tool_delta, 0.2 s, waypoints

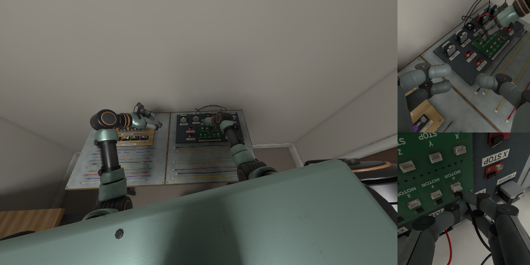R 34 749 506, -42 82 39, -89 -45 0, 0, tips 0 -2 145, 12 7 148, -12 2 147. L -209 544 397, 55 67 51, 68 0 -73, 30, tips 0 24 130, 12 -23 131, -12 -23 130. Base. Camera 812, 0 86 51, 100 0 0

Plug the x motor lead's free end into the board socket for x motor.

R505496506501501500501t500519489i500482492m500484491 L500500501500500500499t500500501i500500500m500500500 B500500500
